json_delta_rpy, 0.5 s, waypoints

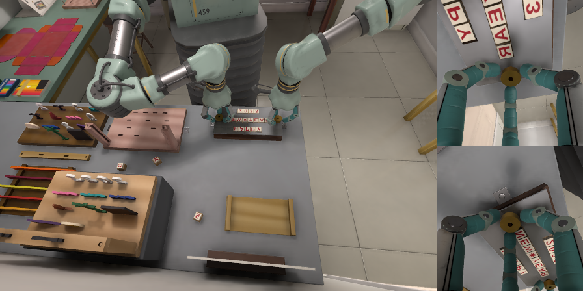R 342 -53 49, 0 0 -100, -31 95 0, 31, tips 0 -24 146, 21 12 146, -21 12 147. L 396 148 49, 0 0 -100, -100 -4 0, 31, tips 0 23 146, 21 -11 146, -21 -11 146. Base. Camera 794 -93 640, -49 3 -87, 17 98 -7

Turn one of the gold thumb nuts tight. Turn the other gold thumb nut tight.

{"right": {"position": {"x": 0.2, "y": -0.4, "z": -0.3}, "rotation": {"roll": 0.0, "pitch": 0.1, "yaw": 45.2}, "grip": 0.24, "thumb": {"thumb_x": 0.0, "thumb_y": -1.0, "thumb_z": 0.0}, "index": {"index_x": 0.1, "index_y": 0.2, "index_z": 0.0}, "middle": {"middle_x": -1.3, "middle_y": 0.3, "middle_z": 0.0}}, "left": {"position": {"x": -0.4, "y": 0.2, "z": -0.2}, "rotation": {"roll": 0.0, "pitch": 0.2, "yaw": 45.2}, "grip": 0.24, "thumb": {"thumb_x": 0.0, "thumb_y": 1.7, "thumb_z": 0.8}, "index": {"index_x": 0.6, "index_y": -0.6, "index_z": 0.8}, "middle": {"middle_x": -0.9, "middle_y": -1.3, "middle_z": 0.7}}, "base": {"forward": 0.0, "left": -0.1, "turn_left": 0.0}}
